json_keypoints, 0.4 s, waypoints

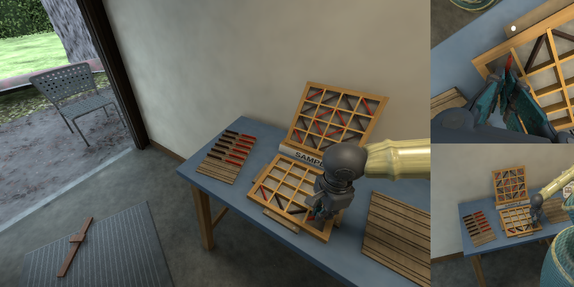R 514 -305 63, 3 -11 -99, 97 26 0, 5. Base. Camera 172 -46 607, 76 13 -64, 14 -99 -4
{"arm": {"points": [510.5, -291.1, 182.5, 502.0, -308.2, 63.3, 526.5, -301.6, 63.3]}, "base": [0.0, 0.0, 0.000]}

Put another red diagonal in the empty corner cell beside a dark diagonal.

{"arm": {"points": [509.2, -289.7, 174.7, 503.2, -306.0, 55.6, 522.5, -300.8, 55.5]}, "base": [0.0, 0.1, 0.000]}
